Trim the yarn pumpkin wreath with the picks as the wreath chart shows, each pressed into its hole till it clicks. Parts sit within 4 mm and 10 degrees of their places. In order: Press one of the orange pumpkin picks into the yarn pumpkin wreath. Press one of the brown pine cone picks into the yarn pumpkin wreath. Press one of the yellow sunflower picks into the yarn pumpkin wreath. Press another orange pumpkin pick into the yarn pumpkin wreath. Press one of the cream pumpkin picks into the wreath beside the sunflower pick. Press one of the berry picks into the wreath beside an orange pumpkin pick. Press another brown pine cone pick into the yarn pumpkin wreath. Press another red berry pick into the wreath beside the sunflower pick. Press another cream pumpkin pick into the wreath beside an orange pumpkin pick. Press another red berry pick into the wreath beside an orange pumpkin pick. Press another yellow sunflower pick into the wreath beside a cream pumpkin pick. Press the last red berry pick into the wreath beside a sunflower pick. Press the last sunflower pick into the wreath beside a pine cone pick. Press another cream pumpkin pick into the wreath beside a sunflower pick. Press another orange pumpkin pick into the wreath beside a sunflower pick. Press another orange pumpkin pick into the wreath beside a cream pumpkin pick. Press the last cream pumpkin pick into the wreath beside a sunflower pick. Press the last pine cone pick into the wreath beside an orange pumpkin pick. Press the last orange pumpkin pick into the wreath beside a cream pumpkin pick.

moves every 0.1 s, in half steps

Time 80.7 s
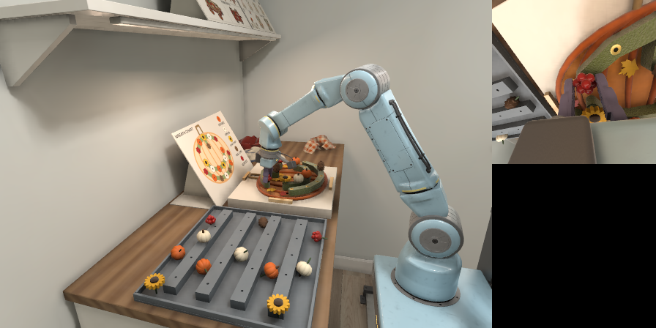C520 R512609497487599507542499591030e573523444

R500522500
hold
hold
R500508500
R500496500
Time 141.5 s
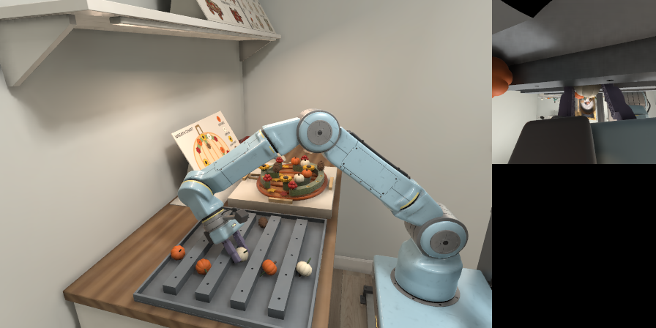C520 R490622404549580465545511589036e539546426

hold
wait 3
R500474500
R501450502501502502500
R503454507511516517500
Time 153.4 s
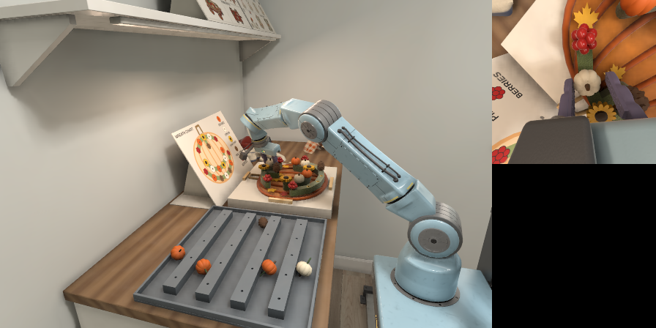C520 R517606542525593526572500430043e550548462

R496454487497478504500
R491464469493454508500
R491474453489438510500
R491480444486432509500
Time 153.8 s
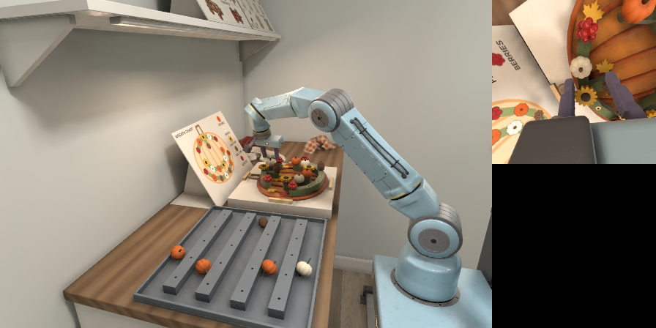C520 R515599537515595528586501450043e558538457

R493484439486432507500
R494484434486432507500
R495486429485432505500
R497488426485432501500
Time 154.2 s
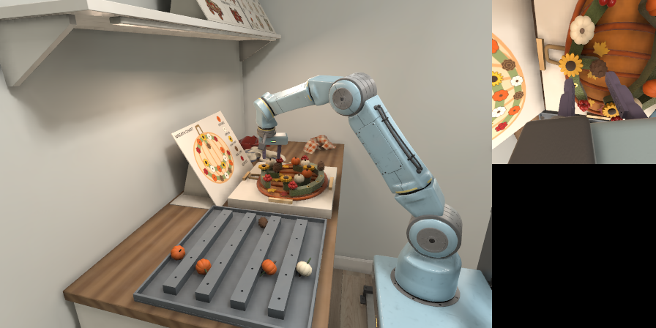C520 R514595521495598519600504506043e570528452

R498490423484432499500
R499490420486434498500
R501492420487432495500
R503494419488430495500
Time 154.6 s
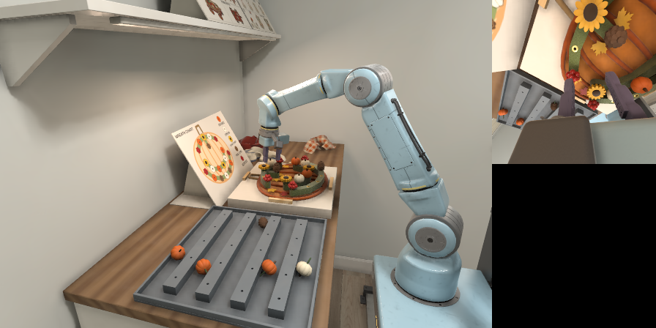C520 R513593506490599507587505548043e577523449

R504496418490430494500
R505494420493432495500
R506496421495432494500
R508496420497432493500
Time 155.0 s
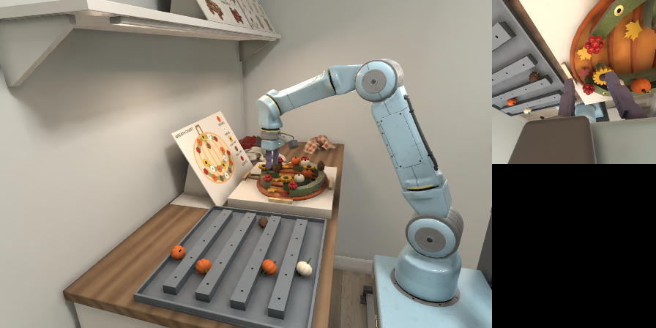C520 R515592486495600496545506589043e582519444

R505498420497430495500
R506500421497430495500
R508500425499432494500
R509500427500432496500
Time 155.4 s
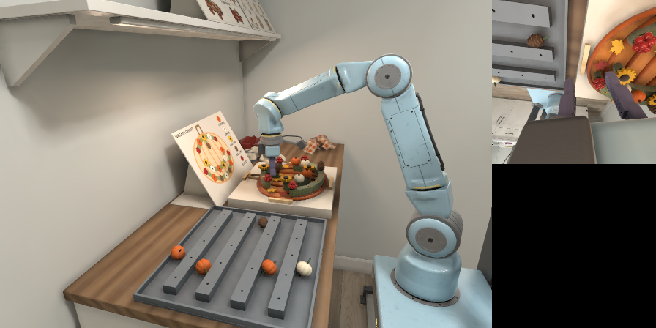C520 R516591471502600494500506600043e586517438

R509500427500432496500
R508500425500430496500
R505502428500430496500
R505504433502432495500
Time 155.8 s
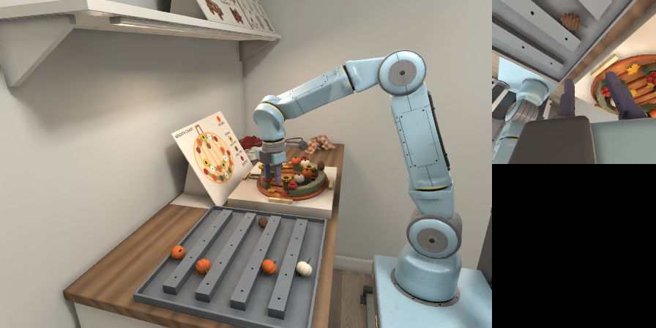C520 R518591454508600497449506586043e588515432

R505504433503432492500
R505504433505432491500
R502506437505432493500
R499506438507432492500
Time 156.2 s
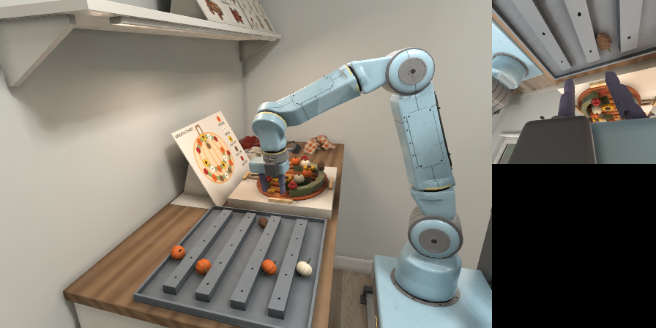C520 R520593440513599506413508549043e589514428

R499506438511432490500
R497508439514432491500
R495510440515434495500
R493512444516434497500
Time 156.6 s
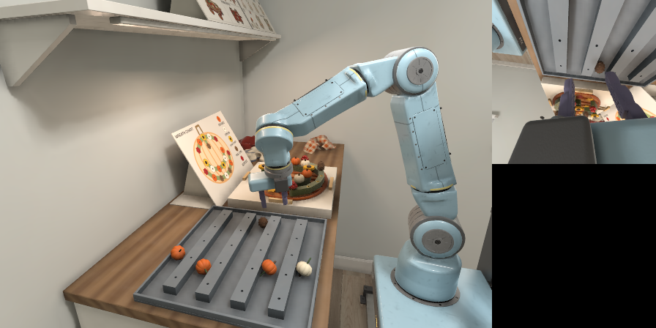C520 R519594426512597522401512500043e588514424

R493512444519434498500
R491512444521434501500
R488514444520434504500
R487516446519436506500
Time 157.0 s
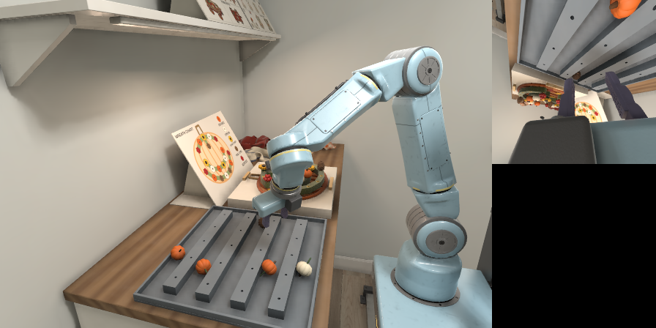C520 R517597412494591540416517448043e587514419

R488520448519436511500
R487522451518434514500
R486524453516434514500
R483528457512434516500
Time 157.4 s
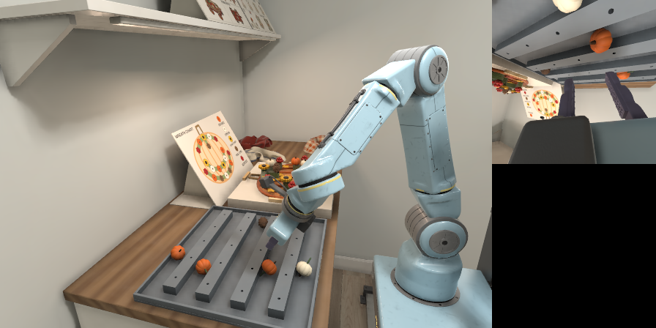C520 R514602401464584542449520416043e589513416

R487534464507440514500
R490540474503450512500
R492534484502466508500
R497518493502484504500
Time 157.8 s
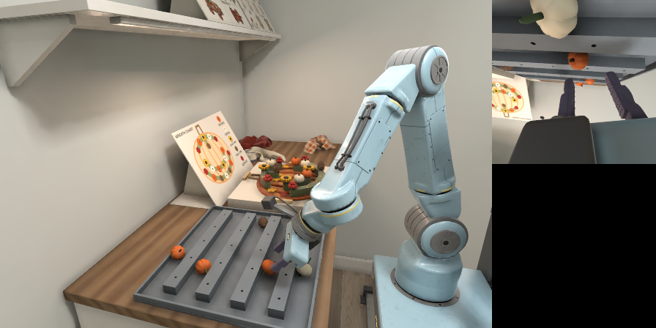C520 R512610394444578528482521404043e588514415

R500504500500496500500
hold
hold
R494508516499502485500e484504517
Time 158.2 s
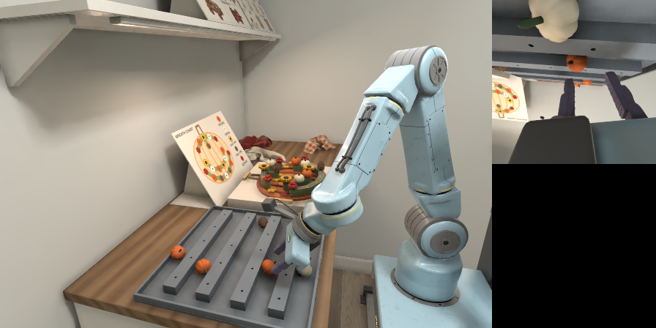C520 R512610394443578527484521404043e588514415

R488518530499500471500
R485530529498500479500
R487536515
R489532510
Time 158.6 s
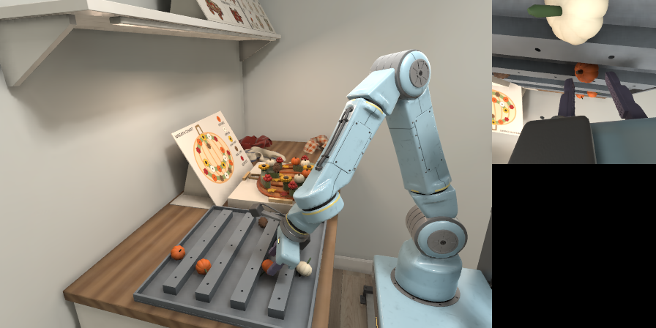C520 R509616399455585526486523404043e580516419

R490526507
R495516503
R498508501
R500502500
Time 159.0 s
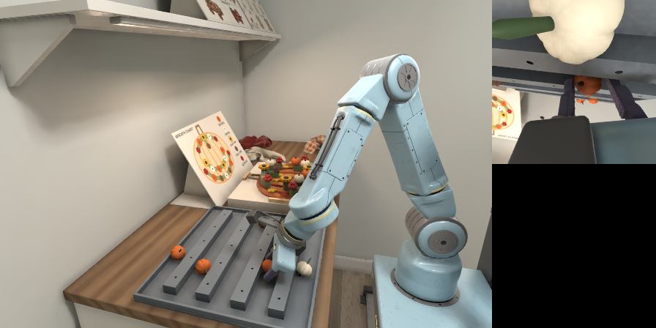C520 R508620400455585526486523404043e576518420

hold
hold
hold
R500500500500500500460
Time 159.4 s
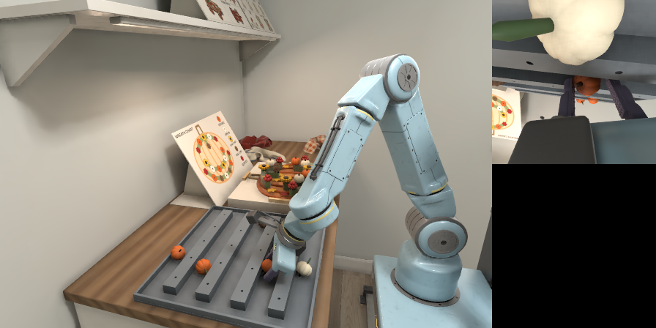C520 R508620400454585526486523404043e576518420

R498500501500502500460
R498500501500502500460
R500500500500500500463
hold
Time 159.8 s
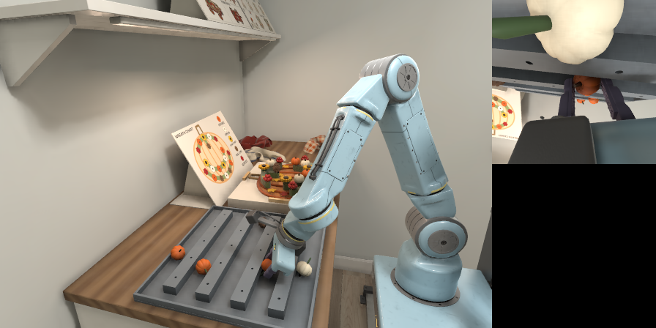C520 R507620400455585527486523404035e576518420

hold
hold
hold
R500474500
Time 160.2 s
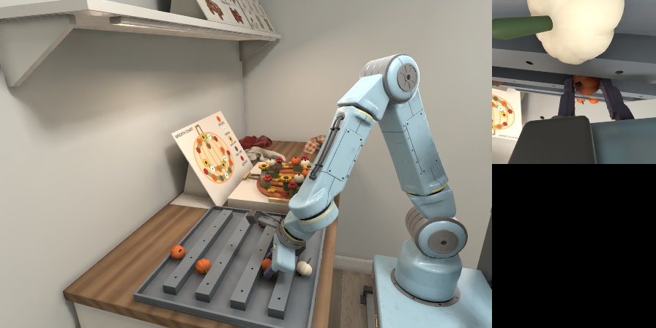C520 R507620400455585527486523404034e576518420

R501452502500506500500
R508456503500526500500
R512476503499546498500
R516488501498558496500
